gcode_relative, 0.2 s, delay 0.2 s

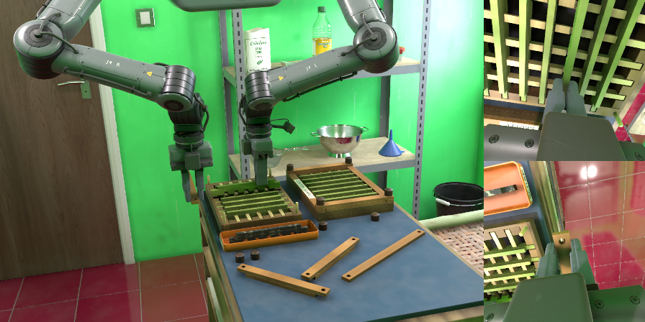R 250 -149 115, 0 0 -100, 0 -100 0, 19. L 108 47 77, 0 0 -100, -100 1 0, 7. Base. Camera 1414 -254 594, -93 18 -33, 21 98 -5

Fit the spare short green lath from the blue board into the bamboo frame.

T1 G91 G1 X0.0 Y0.0 Z0.0 A0.0 B0.0 C0.0 S0.0
T2 G91 G1 X0.0 Y1.6 Z-1.7 A0.0 B0.0 C0.0 S0.0
